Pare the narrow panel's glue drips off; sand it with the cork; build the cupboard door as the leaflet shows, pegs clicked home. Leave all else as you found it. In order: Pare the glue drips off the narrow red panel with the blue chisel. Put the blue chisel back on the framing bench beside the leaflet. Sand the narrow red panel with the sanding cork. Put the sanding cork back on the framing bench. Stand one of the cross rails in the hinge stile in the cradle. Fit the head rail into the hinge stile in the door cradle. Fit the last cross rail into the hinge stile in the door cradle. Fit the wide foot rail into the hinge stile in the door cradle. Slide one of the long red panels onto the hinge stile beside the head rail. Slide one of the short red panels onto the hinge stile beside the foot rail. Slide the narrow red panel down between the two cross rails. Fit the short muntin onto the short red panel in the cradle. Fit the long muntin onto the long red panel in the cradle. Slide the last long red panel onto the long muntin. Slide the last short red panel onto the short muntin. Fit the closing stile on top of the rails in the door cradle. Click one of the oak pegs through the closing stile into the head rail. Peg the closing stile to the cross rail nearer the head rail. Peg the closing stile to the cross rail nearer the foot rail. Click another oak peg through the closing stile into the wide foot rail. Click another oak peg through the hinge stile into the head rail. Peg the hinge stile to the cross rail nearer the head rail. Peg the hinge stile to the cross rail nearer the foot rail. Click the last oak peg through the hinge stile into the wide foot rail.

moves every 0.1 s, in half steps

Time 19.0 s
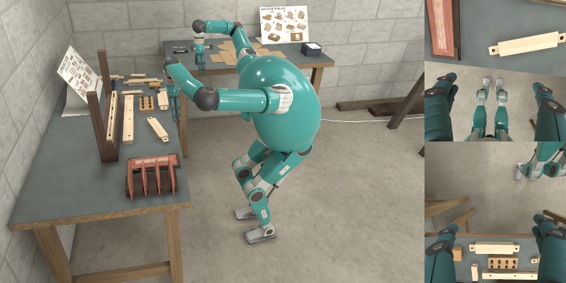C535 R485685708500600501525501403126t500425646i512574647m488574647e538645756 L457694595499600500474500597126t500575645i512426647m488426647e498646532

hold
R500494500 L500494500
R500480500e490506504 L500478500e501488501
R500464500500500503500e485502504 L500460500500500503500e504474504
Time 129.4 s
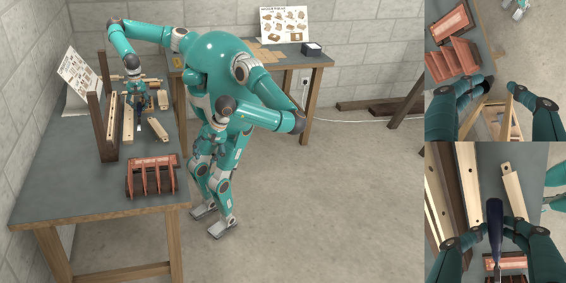C535 R415696606503600501597497524020t500481645i512519646m488518646e383618672 L497688496472596505594529482040t500529645i512473646m488472646e580661514

R447486555500450503500
R448488550500452503500
R455490543501458501500e511490558
R464492537501464501500e512488545
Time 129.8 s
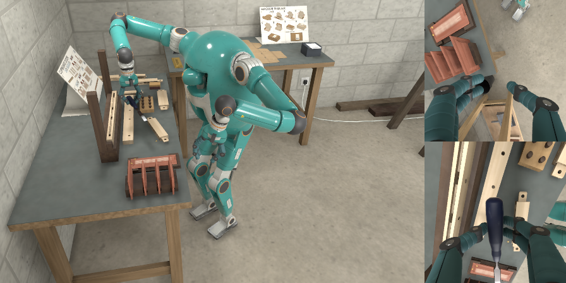C535 R403694617500600501583500556020t500481645i512519646m488518646e385616687 L497688496472596505594529482040t500529645i512473646m488472646e580661514

R475494526501474501500
R483496517500484500500
R490496507500492500500
hold
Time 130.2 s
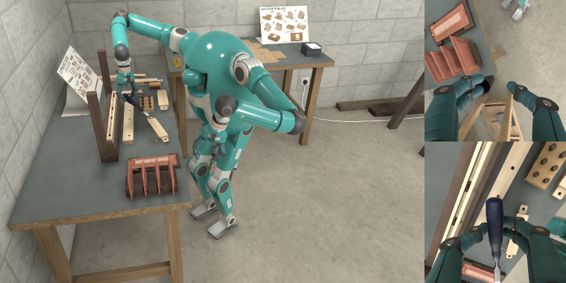C535 R399693621499600501574500567020t500481645i512519646m488518646e386615692 L497688496472596505594529482040t500529645i512473646m488472646e580661514

hold
hold
hold
B499498498
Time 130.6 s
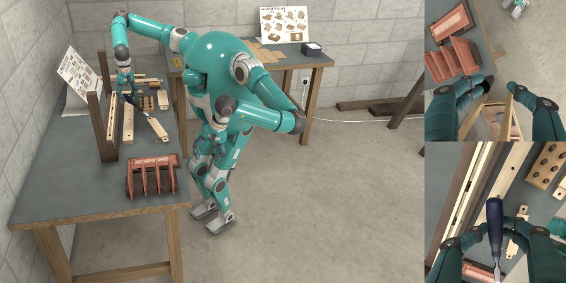C535 R399693621499600501574500567020t500481645i512519646m488518646e386616692 L497688496472596505594529482040t500529645i512473646m488472646e580661514

B498495495
B497490491
B496486488
B495483485
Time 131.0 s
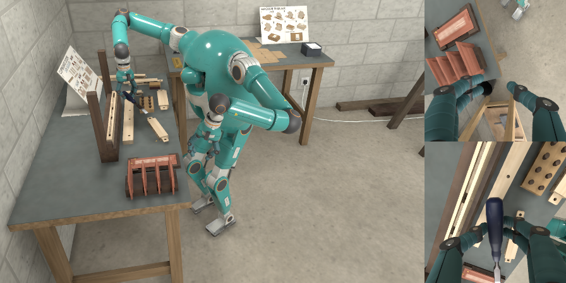C535 R397693629499600501576500565020t500481645i512519646m488518646e386615699 L491688501472596506594529480040t500529645i512473646m488472646e575661516

B494480481
B493476478
B492473476
B491471473
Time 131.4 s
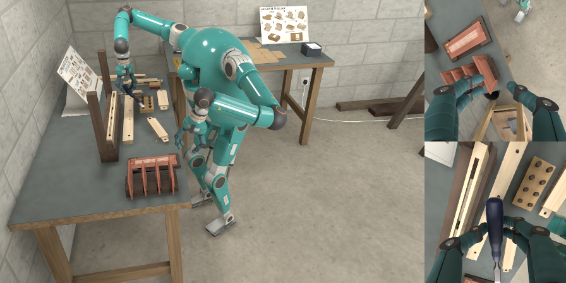C535 R392693648499600501581500559020t500481645i512519646m488518646e387615717 L477688513473596508592529473040t500529645i512473646m488472646e563661522

B490469471
B489467469
B489465468
B488464467
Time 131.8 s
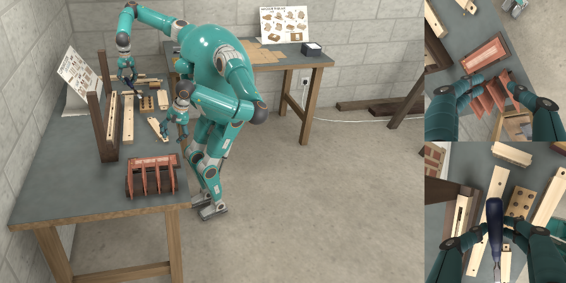C535 R388693674499600502586500551020t500481645i512519646m488518646e389615742 L460688532474596511589529464040t500529645i512473646m488472646e547661532

B488463466
B488462465
B488463466
B488464466
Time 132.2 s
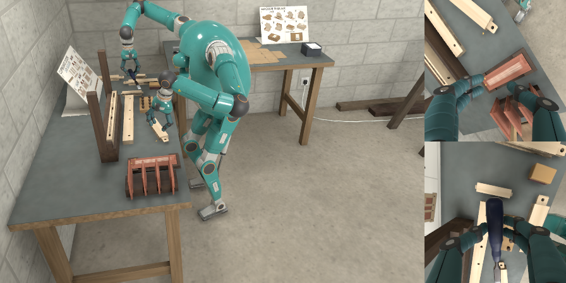C535 R387693703499600502591500542020t500481645i512519646m488518646e395615771 L443688554475596514585528455040t500529645i512473646m488472646e529661545

B489465467
B490466469
B490467470
B490469472
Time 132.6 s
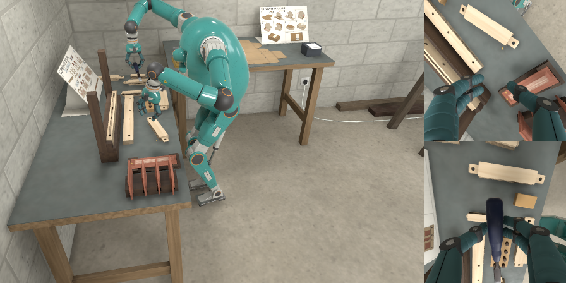C535 R388693729499600502594500533020t500481645i512519646m488518646e403616797 L430688576476596516580528447040t500529645i512473646m488472646e515661558

B491472474
B492475477
B493478479
B494481482
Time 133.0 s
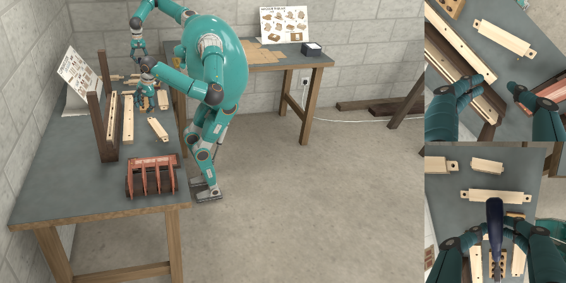C535 R391693748499600502597500526020t500481645i512519646m488518646e411616815 L422688592478596517576528442040t500529645i512473646m488472646e504661569

B496484485
B497488489
B497492493
B498496496
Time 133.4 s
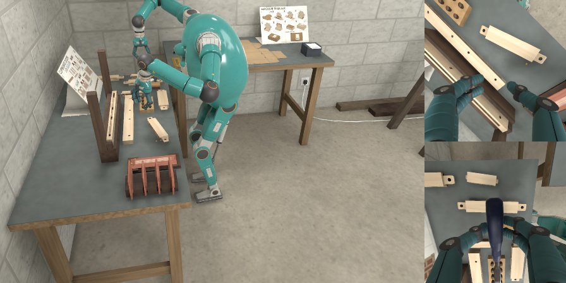C535 R393693756500600502597500523020t500481645i512519646m488518646e416616824 L419688599478596518574528439040t500529645i512473646m488472646e500661575

hold
hold
hold
hold
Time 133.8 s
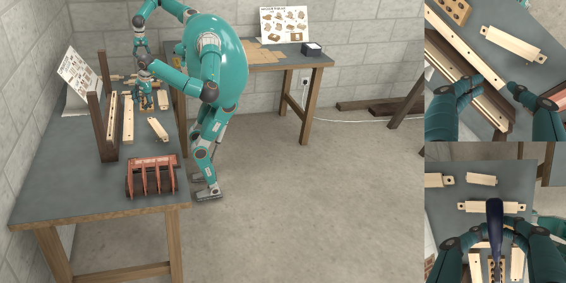C535 R393693756500600502597500523020t500481645i512519646m488518646e416616825 L418688599478596518574529439040t500529645i512473646m488472646e500661575

hold
R482510496
R462520491
R440532484
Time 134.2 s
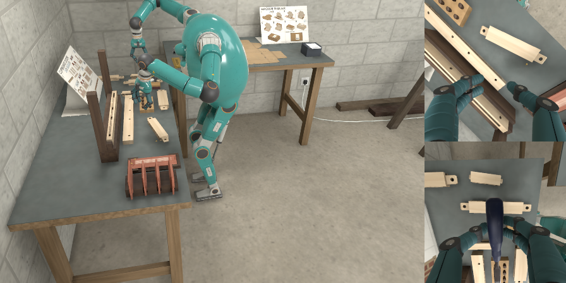C535 R387696755500600502597500523020t500481645i512519646m488518646e414617823 L419688599478596518574529439040t500529645i512473646m488472646e500661575

R422540480
R412544479500498500500
R408546477e458530448
R406546476e459530441
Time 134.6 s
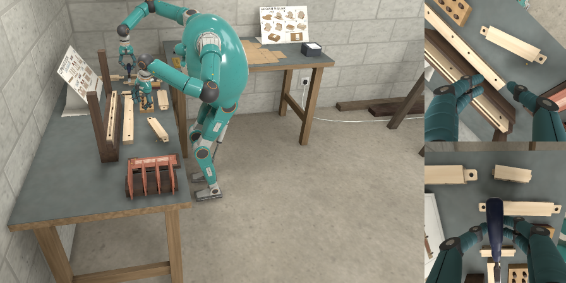C535 R367706750501600502597499523020t500481645i512519646m488518646e404624813 L418688599478596518574528439040t500529645i512473646m488472646e500661575

R405546478500498503500e462534438
R409544479
R418542479
R436530483
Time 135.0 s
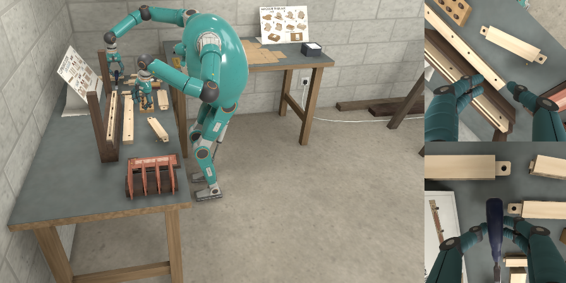C535 R348716745500600502597499524021t500481645i512519646m488518646e397633799 L418688599478596518574528439040t500529645i512473646m488472646e500660575

R457520489
R477508495
hold
hold
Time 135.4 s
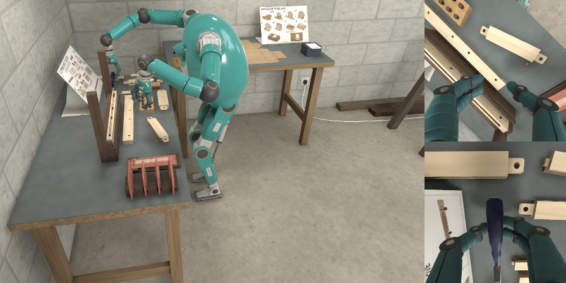C535 R344718744500600502597500524021t500481645i512519646m488518646e395636794 L418688599478596518574529439040t500529645i512473646m488472646e500660575

hold
R493510504497500500500
R486524509494500500500
R489536506
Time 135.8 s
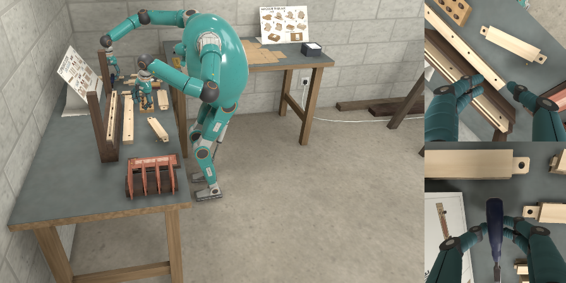C535 R343721745499600500597501524021t500481645i512519646m488518646e395638794 L418688599478596518574529439040t500529645i512473646m488472646e500661575

R496538501
R501538499
R501534499
R500526500e497508492
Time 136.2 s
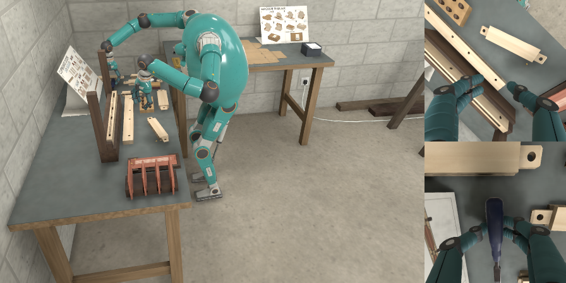C535 R342730745500600499597501524021t500481645i512519646m488518646e395643792 L418688599478596518574529439040t500529645i512473646m488472646e500661575

R499516501
R500506500
hold
hold
R500500500t500520492i500482493m500482493 L499502518499504499500t500505500i500495500m500495500
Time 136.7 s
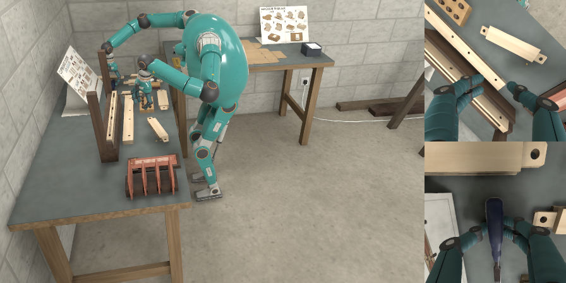C535 R342731745499600499597501524021t500481645i512519646m488518646e395643791 L418688599478596518574529439040t500529645i512473646m488472646e500661575

Rt500507498i500494498m500494498 L496506541497508500500t500511500i500489500m500489500
Rt500499500i500501500m500501500 L491508567494512500500
R500496500t500498500i500502500m500502500 L490510585494514497500
R500480500t500497500i500503500m500503500 L489512595494516497500e442494502
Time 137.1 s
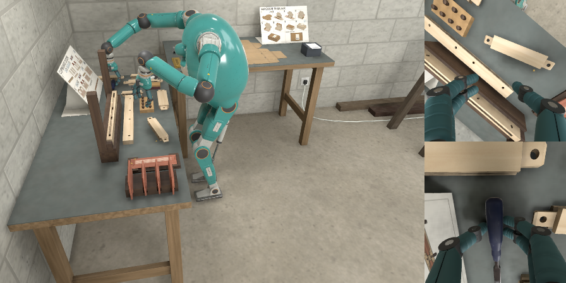C535 R342731745499600499597501524025t500479646i512521647m488520647e395643791 L417690613481597516569525432059t500539645i512463646m488462646e492660575

R501460501t500497500i500504500m500504500 L489514601493518499500e429492507
R509438514500500503500t500495500i500504500m500504500 L490512602491520497500
R523428531499500504500 L490512602493520496500e407508524
R539432552497500509500i500501500m500502500 L489512603494520497500e404502530
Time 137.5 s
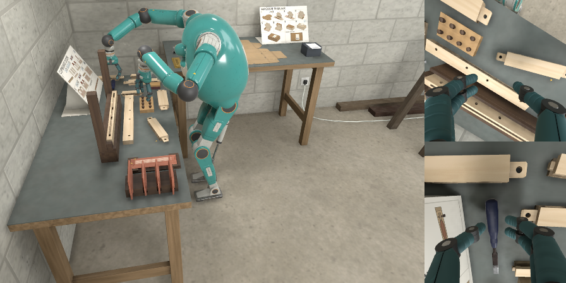C535 R344718748497600499597503524034t500474646i512525647m488524647e397635799 L415693636485598512559519421061t500540645i512462646m488461646e474661579

R553448568496500510500 L490514602494520497500e404494536
R561456575496500510500 L490514602493522496500e400490545
R561454575496500510500 L490512602493522496500e400490554
R561456575496500510500 L492516601494522494500e403488562
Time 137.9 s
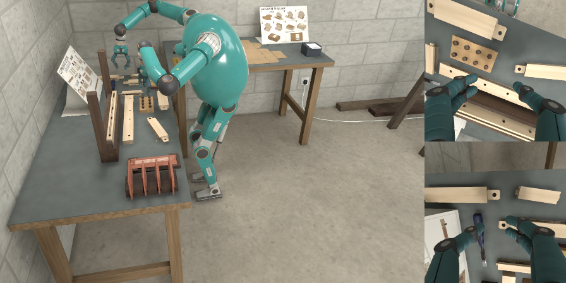C535 R357707764488599496596513524035t500473646i512525647m488525647e410625821 L413696659489599508545512412061t500540645i512462646m488461646e452659589

R561456575497500511500 L492518601494524494500e408492572
R559452574497500511500 L492514601494526494500e414484581
R559454574496500510500 L493516602494526494500e421490588
R556456571496500510500 L492516603494526494500e428486595
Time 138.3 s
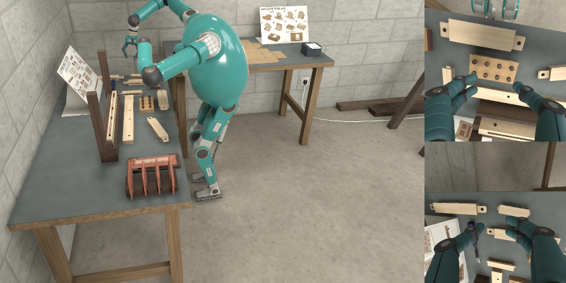C535 R368698779479598494595521523035t500473646i512525647m488525647e431617837 L411699678494600504530506405061t500540645i512462646m488461646e432656607

R552462567496500510500 L493518602494526492500e437482597
R539468552497500509500 L493518602497522494500e448490600
R530480535499500504500 L496522602497516497500
R514490517499500501500 L497522600499508499500
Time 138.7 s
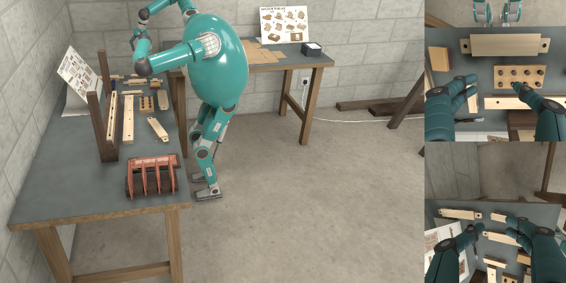C535 R379690793472596492593529523035t500473646i512525647m488525647e450613844 L410704704500600499512500401061t500540645i512462646m488461646e420655630

L497520600
L500524600
L503526600
L504528593
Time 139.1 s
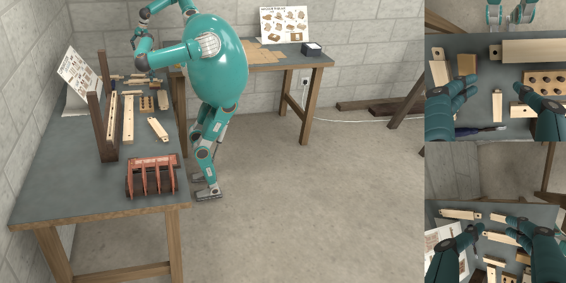C535 R379689793472596492593529523035t500473646i512525647m488525647e451613844 L410709723500600499511499401061t500540645i512462646m488461646e417657652

L507528585
L507522565
L506516542
L503508520
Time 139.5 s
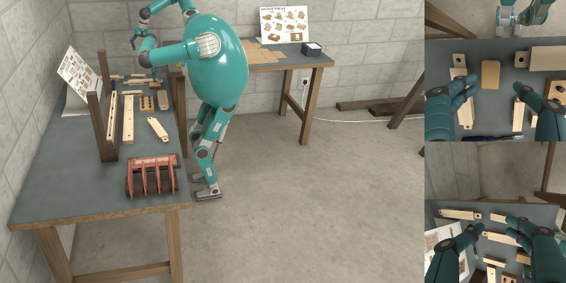C535 R379689793472596492593529523035t500473646i512525647m488525647e451613844 L412715741500600499511499401061t500540645i512462646m488461646e418659666

L502502507
hold
hold
L493516504500502500500t500497500i500503500m500503500
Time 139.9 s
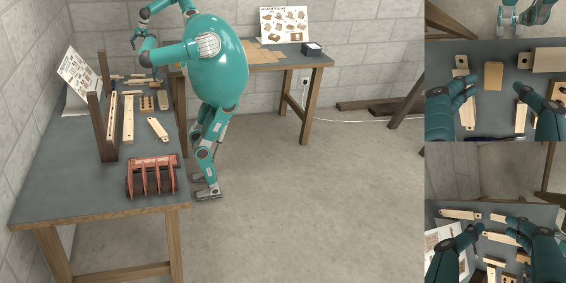C535 R379689793472596492593529523035t500473646i512525647m488525647e451613844 L412715742500600500511500401061t500540645i512462646m488461646e419659667

L487532507t500495500i500504500m500504500
L492542506t500497500i500502500m500503500
L499544501t500494500i500504500m500505500
L500542500t500501500i500500501m500501500
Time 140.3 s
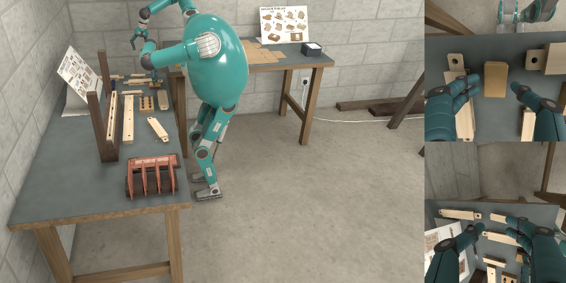C535 R379689793472596492593529523035t500473646i512525647m488525647e451613844 L410725743500600499510499401051t500534645i512466646m488466646e420663668

L500536500t500501500
L500522500i500499500
Lm500499500
L500500500
hold
R501500499 Lt500496500i500504500m500504500
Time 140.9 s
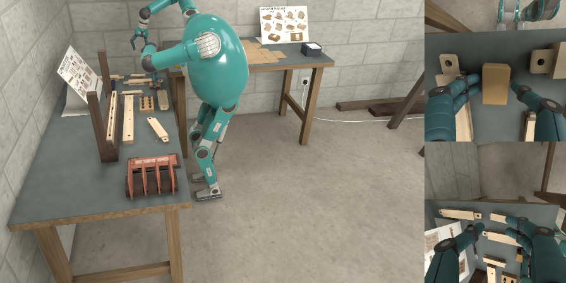C535 R379689793472596492593529523035t500473646i512525647m488525647e451613844 L410729743500600499510499401054t500536645i512465646m488465646e421666669

R503500491 Lt500495500i500505500m500505500
R505498486 Lt500495500i500505500
Lt500495500i500505500m500505500
R501500496 Lt500495500i500505500m500505500
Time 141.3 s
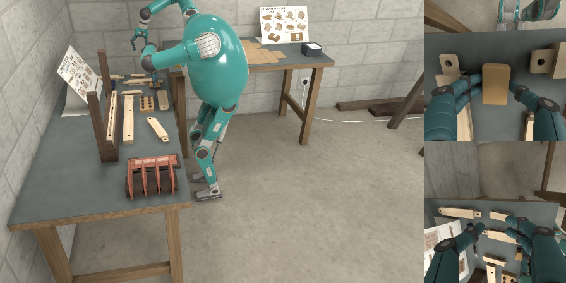C535 R380689791472596492593529523035t500473646i512525647m488525647e450613844 L410729743500600499510499401044t500531645i512470647m488470646e421666669

Lt500500501i500505500
Lt500490497i500507498m500507498
Lt500478493i500515496m500515496
L500498500t500469487i500521493m500521493
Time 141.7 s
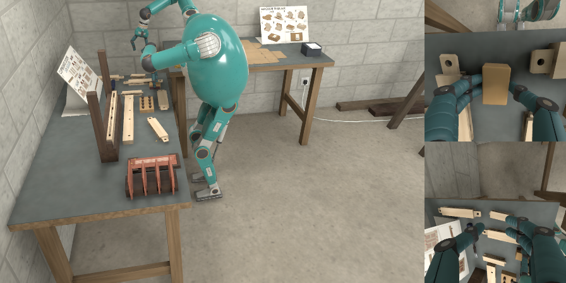C535 R380689791472596492593529523035t500473646i512525647m488525647e450613844 L410728743500600499510499401040t500529645i512472646m488472646e421666669

L500480500t500471488
L500460494t500471489i500523493m500523493
L500448472503498497500
L501444445503498494500e485476438
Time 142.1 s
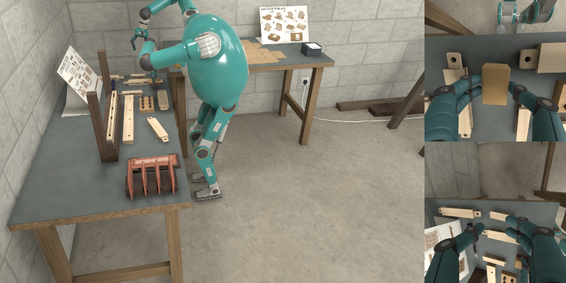C535 R380689791472596492593529523035t500473646i512525647m488525647e450613844 L410719738501600501511501401039t500528645i512472646m488472646e419663665

L501460418503500494500e489484414
L504482401503500494500e498498398
L508494394501500493500e508506391
L511494394503500494500e517502391
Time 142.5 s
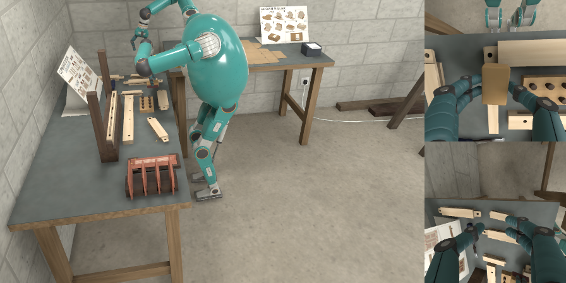C535 R380689791472596492593529523035t500473646i512525647m488525647e450613844 L411715717505600503511503401039t500528645i512472646m488472646e419661644

L512496392503498494500
L514498394503498494500
L517498394503500494500
L518500395501500496500
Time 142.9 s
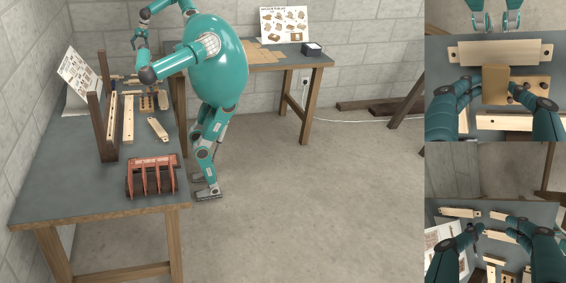C535 R380689791472596492593529523035t500473646i512525647m488525647e450613844 L415714693508599506512505401039t500528645i512472646m488472646e426661619

L521500395503498497500
L524500395503498497500
L522502396501498499500
L524502398501498499500
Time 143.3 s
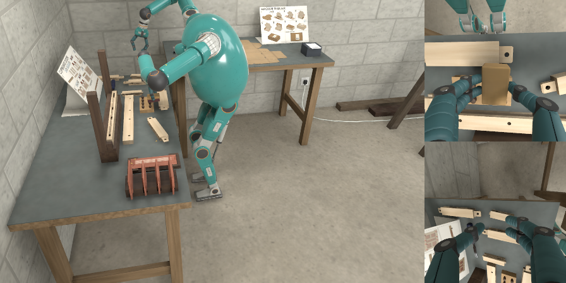C535 R380689791472596492593529523035t500473646i512525647m488525647e450613844 L420715670509599509514507401039t500528645i512472646m488472646e441658597

L528502396503498497500
L529504398
L529504398500498500500
L531502399501498501500
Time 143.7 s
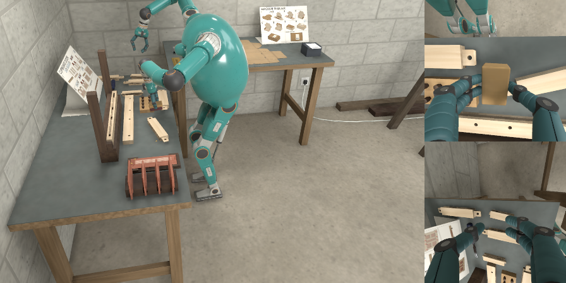C535 R380689791472596492593529523035t500473646i512525647m488525647e450613844 L426715647509599511515509402039t500528645i512472646m488472646e461651581

L531502399
L532502400500498500500
L534502399500496500500
L535502400
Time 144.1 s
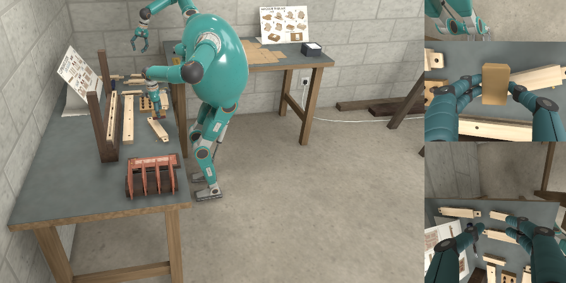C535 R380689791472596492593529523035t500473646i512525647m488525647e450613844 L433716624509599512517510402039t500528645i512472646m488472646e483637574

L538502400499498501500
L538502400499498504500
L537502402499498504500
L538500403497498503500
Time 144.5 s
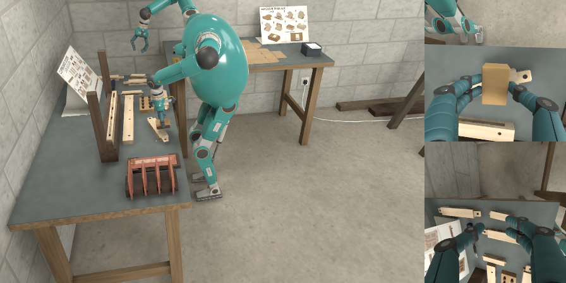C535 R380689791472596492593529523035t500473646i512525647m488525647e450613844 L442716602506599511518510402039t500528645i512472646m488472646e498622574

L539500402496498501500
L539500402496498501500
L541500400497498503500
L542498402496498504500
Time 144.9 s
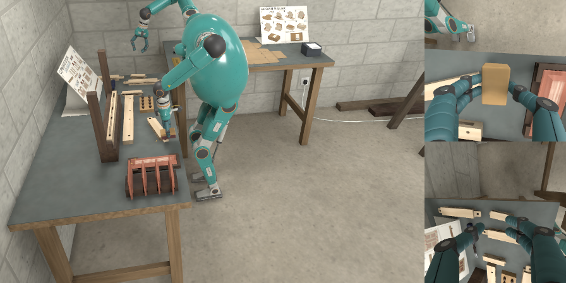C535 R380689791472596492593529523035t500473646i512525647m488525647e450613844 L451716579503600509520508402039t500528645i512472646m488472646e505611578

L541498403493498504500
L541496403492500503500
L540496407493500502500
L537496413493500502500e511498503
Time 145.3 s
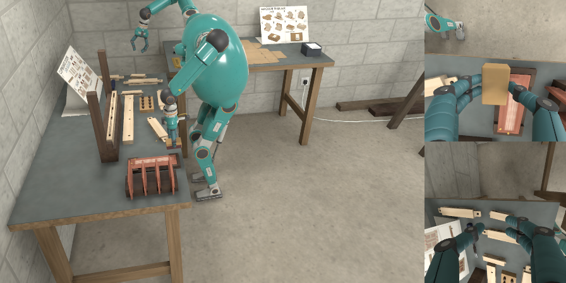C535 R380689791472596492593529523035t500473646i512525647m488525647e450613844 L460716558501600504520503402039t500528645i512472646m488472646e508606580

L530496434493500502500
L520496456493500502500
L511498477
hold
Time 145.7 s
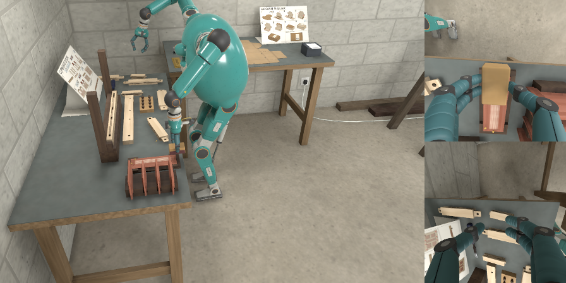C535 R380689791472596492593529523035t500473646i512525647m488525647e450613844 L463715550500600500520500402039t500528645i512472646m488472646e509606580

hold
hold
L500512497
L497524494
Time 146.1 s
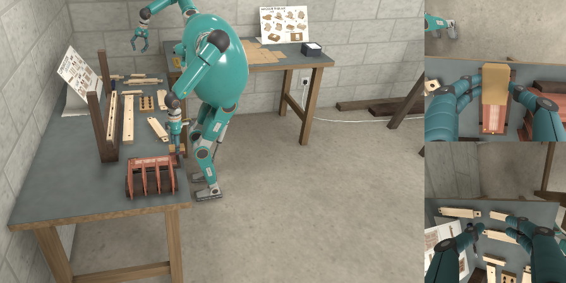C535 R380689791472596492593529523035t500473646i512525647m488525647e450613844 L463717549501600500520500402039t500528645i512472646m488472646e509607580

L497530492499502501500
L497530492497502503500
L496524496
L494518497
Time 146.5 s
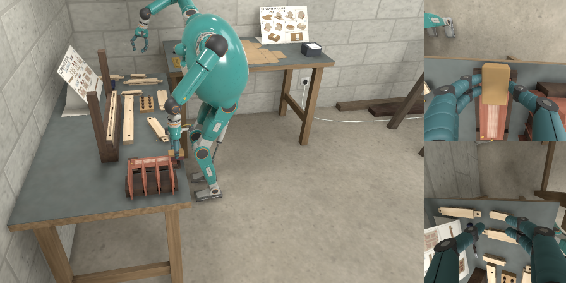C535 R380689791472596492593529523035t500473646i512525647m488525647e450613844 L462723548499600499519499402039t500528645i512472646m488472646e507611578

L487510496
L476504496
L462504494
L449506490
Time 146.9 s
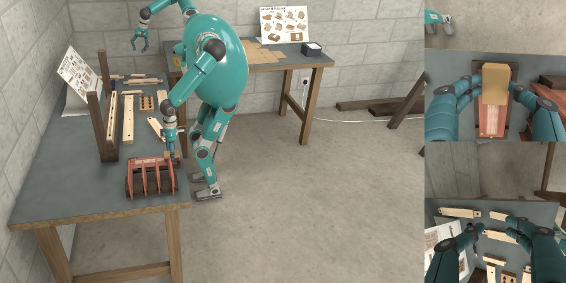C535 R380689791472596492593529523035t500473646i512525647m488525647e450613844 L456723547499600499519499402039t500528645i512472646m488472646e505614577

L442510488
L435510487
L425510486
L415510484
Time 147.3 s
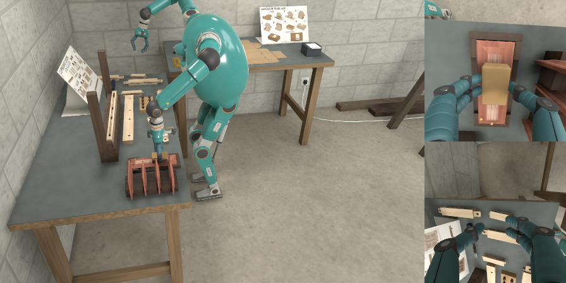C535 R380689791472596492593529523035t500473646i512525647m488525647e450613844 L442723544499600499519500402039t500528645i512472646m488472646e499623574

L409510485
L411512483
L419512486
L431510488e442540505
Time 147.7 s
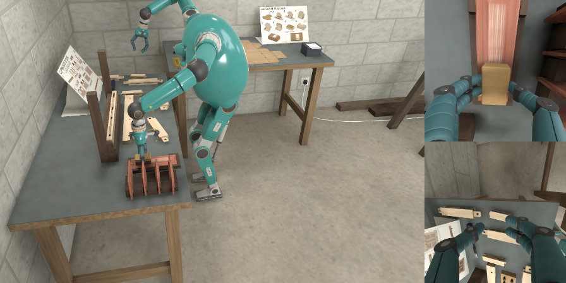C535 R380689791472596492593529523035t500473646i512525647m488525647e450613844 L424723541499600500519500402039t500528645i512472646m488472646e487635573

L449512492e452526506
L467512496
L492510500
L513510504
